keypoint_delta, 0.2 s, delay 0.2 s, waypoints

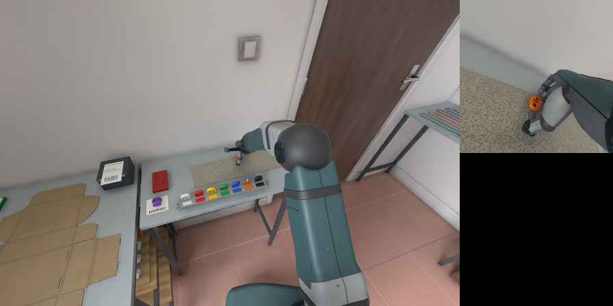R 34 665 650, -16 99 -1, 1 1 100, 29, tips 16 17 107, 16 77 107, 6 44 74. Base. Head 7 44. Camera 683, 0 69 72, 100 0 0

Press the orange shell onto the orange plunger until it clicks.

R505507508501501506501500497t500500500i500500501m500500499
